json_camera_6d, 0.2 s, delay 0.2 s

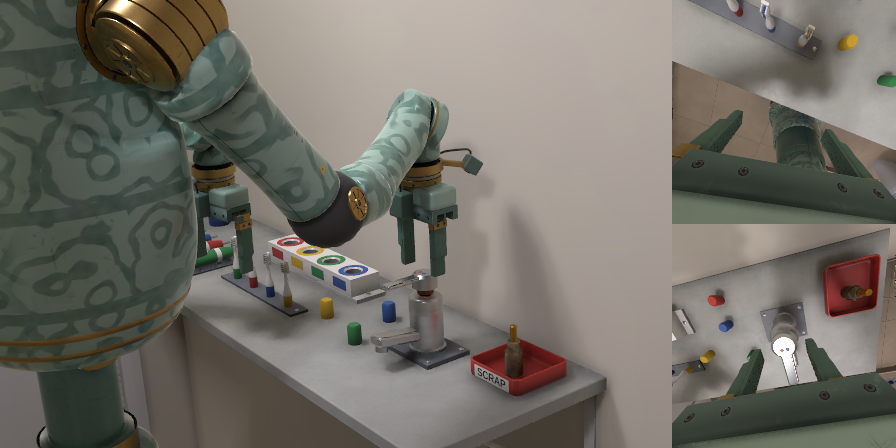R 126 54 1510, 7 95 32, 56 23 -80, 58. L -180 52 1641, 6 95 31, 68 18 -71, 110. Base. Camera 669, -7 -95 -31
{"right": {"position": [0.126, 0.054, 1.510], "rotation": [0.827, -0.230, 0.513, 0.558, 0.226, -0.798], "gripper": 0.058}, "left": {"position": [-0.180, 0.052, 1.641], "rotation": [0.728, -0.254, 0.636, 0.682, 0.183, -0.708], "gripper": 0.110}, "base": [0.000, 0.000, 0.000]}

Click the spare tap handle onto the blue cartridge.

{"right": {"position": [0.084, 0.022, 1.471], "rotation": [0.829, -0.233, 0.508, 0.554, 0.223, -0.802], "gripper": 0.077}, "left": {"position": [-0.180, 0.052, 1.641], "rotation": [0.728, -0.254, 0.636, 0.682, 0.183, -0.708], "gripper": 0.110}, "base": [0.000, 0.000, 0.000]}
